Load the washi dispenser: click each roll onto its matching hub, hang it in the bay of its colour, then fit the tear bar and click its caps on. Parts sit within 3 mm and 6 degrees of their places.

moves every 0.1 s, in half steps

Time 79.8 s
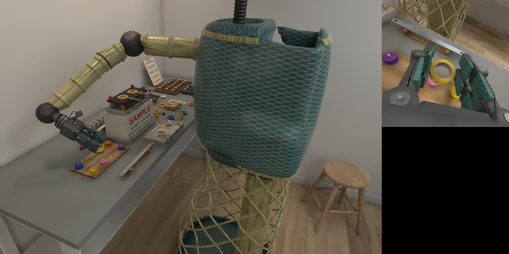C529 R399651474583555488486500401044e432561555

R444536447500504497500
R456530458498504499500
R470520470
R481514479500502500500
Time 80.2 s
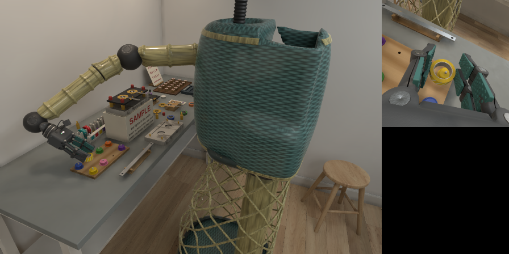C529 R391657466583553486484500401044e431573541

R491508489
hold
hold
hold
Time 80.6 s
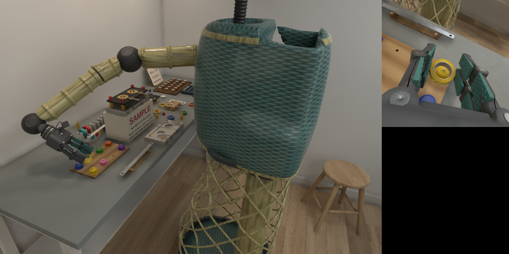C529 R390657465583553486483500401044e431575538

hold
hold
R500502500
hold
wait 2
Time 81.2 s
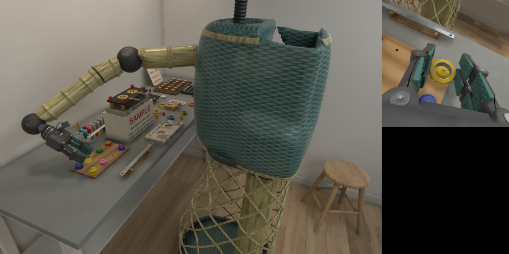C529 R390658465583553486483500401044e431575538

R513512492
R528526486
R531532485
R524534488
